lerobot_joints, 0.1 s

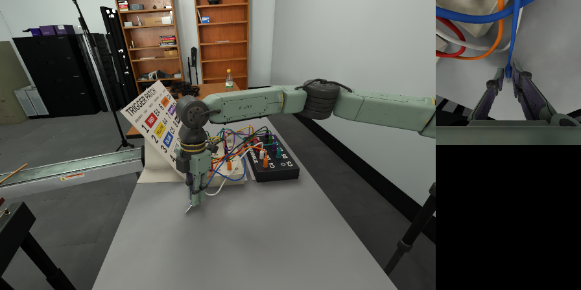R joints 15 97 -92 50 -80 87 156, 905 151 39, 5 10 -99, -86 51 1, 17. Torso joints 599. Base. Camera 721 558 447, 22 -84 -49, -97 -22 -6
{"j1.pos": 14.6, "j2.pos": 97.0, "j3.pos": -91.9, "j4.pos": 50.4, "j5.pos": -80.3, "j6.pos": 87.0, "j7.pos": 156.4, "grip.pos": 14, "t1.pos": 599.3, "forward.pos": 0.0, "left.pos": 0.0, "turn_left.pos": 0.0}

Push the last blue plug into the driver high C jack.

{"j1.pos": 14.8, "j2.pos": 96.7, "j3.pos": -92.0, "j4.pos": 50.7, "j5.pos": -80.4, "j6.pos": 86.8, "j7.pos": 156.4, "grip.pos": 14, "t1.pos": 599.2, "forward.pos": 0.2, "left.pos": -0.1, "turn_left.pos": 0.0}
